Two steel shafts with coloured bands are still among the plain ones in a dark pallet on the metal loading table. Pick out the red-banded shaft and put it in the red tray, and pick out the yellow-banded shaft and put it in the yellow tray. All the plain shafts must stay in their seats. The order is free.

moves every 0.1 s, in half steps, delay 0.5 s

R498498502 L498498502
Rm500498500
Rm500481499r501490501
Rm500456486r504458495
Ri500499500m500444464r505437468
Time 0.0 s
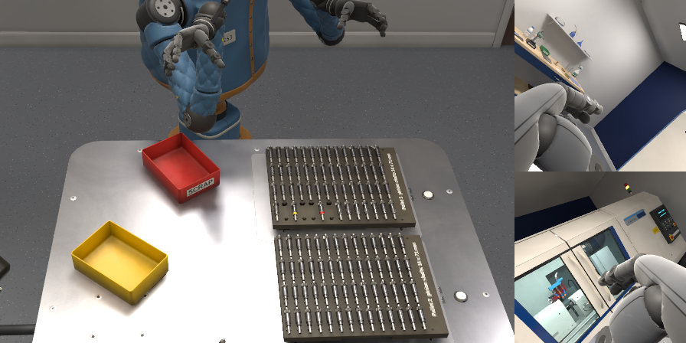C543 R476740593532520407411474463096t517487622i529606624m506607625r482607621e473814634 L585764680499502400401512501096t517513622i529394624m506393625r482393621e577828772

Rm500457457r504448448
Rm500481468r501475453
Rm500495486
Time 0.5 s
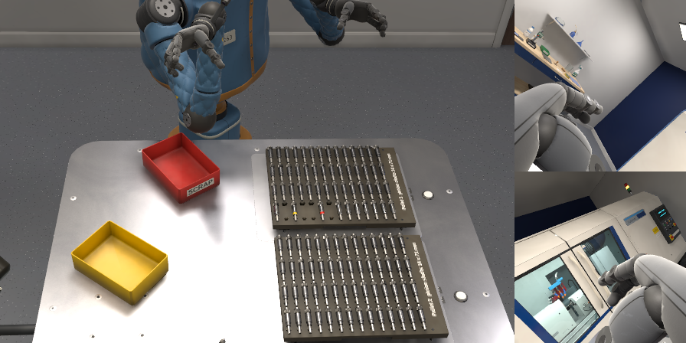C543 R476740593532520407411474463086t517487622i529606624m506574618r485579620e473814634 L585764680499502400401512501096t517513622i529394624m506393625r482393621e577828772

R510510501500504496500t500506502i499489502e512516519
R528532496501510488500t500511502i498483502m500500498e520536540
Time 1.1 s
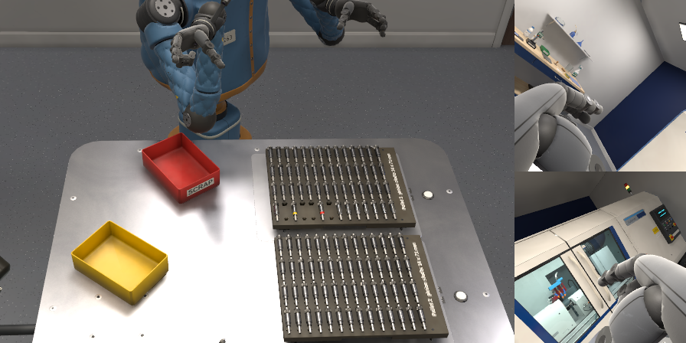C543 R476740593532520407411474464070t517487622i529605624m506544576r487540567e473814634 L585764680499502400401512501096t517513622i529394624m506393625r482393621e577828772

R534534495502534456500t500512500i499488500
R534534495502534458500t500510500i499488500
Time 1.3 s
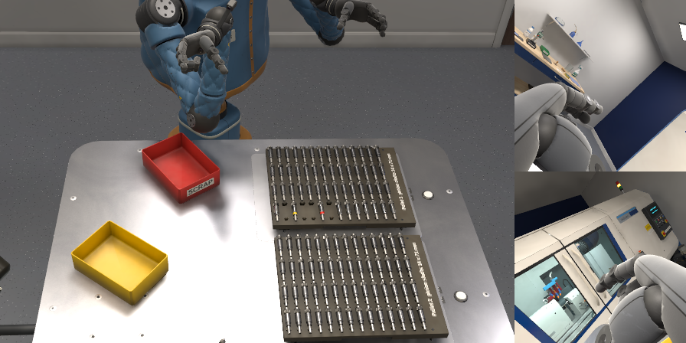C543 R480745592529519406408480468056t517495624i528592626m506544575r487540567e476817639 L585764680499502400401512501096t517513622i529394624m506393625r482393621e577828772

R532534495502532458500t500509500i500495500e541474514
R532534493500532456500t500508500i500495500e532470503
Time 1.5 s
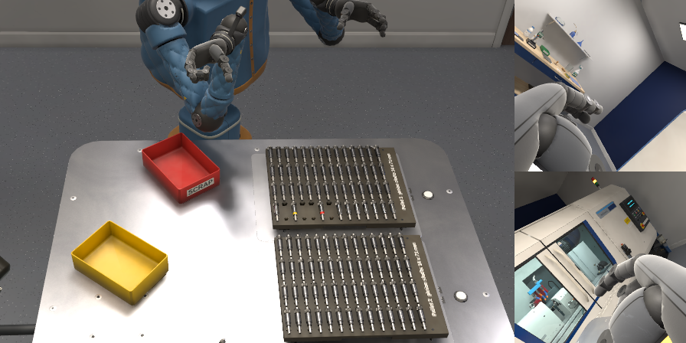C543 R484750590521516403403493478047t517502624i527587625m506544575r487540567e478820643 L585764680499502400401512501096t517513622i529394624m506393625r482393621e577828772

R529534491502532456500t500508500i500497500e541464512
R530534493502532456500t500502499i499493499e555460531
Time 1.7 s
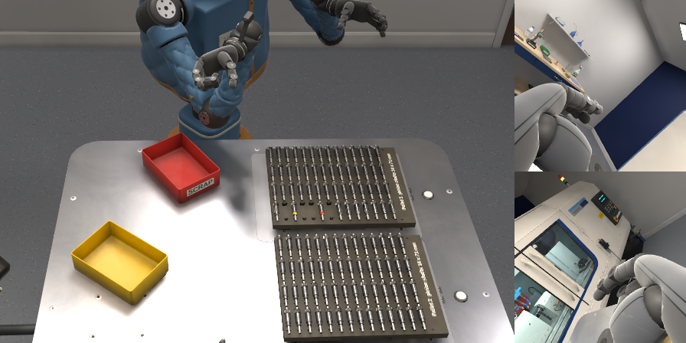C543 R488754590511513401401510490036t517509624i526579625m506544575r487540567e483820647 L585764680499502400401512501096t517513622i529394624m506393625r482393621e577828772

R532532495502532456500t501515497i499482495m500500498r500500497e560454541
R532532493502532456500t500501500i500499500m500500501r500500499e556448539
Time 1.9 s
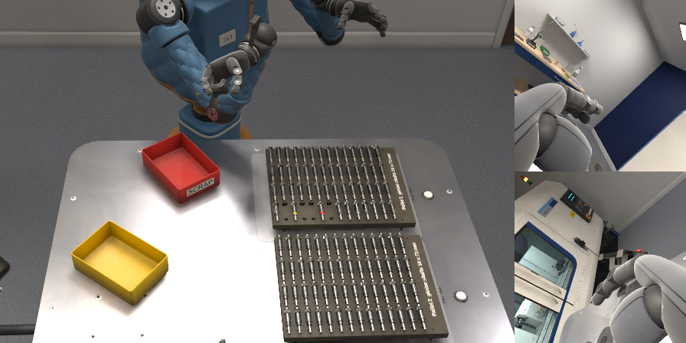C543 R491758589500513401403525503027t517515624i526572625m506544575r487540567e488818650 L585764680499502400401512501096t517513622i529394624m506393625r482393621e577828772

R531532491500532456500t500511498i499493498m500500499r500500499e549442532
R531534491500532456500t499496501i501510502m500500501r500500502e542440524
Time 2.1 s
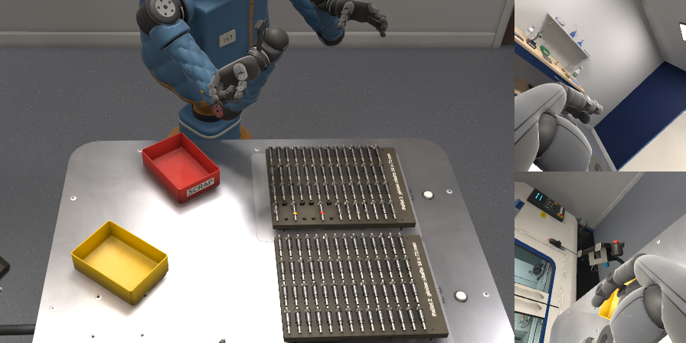C543 R494763588490514401410541515021t517520624i526570625m506544575r487540567e492815651 L585764680499502400401512501096t517513622i529394624m506393625r482393621e577828772

R530532493502532456500e534438517
R530532493502532456500i501508502r500500501e527440508
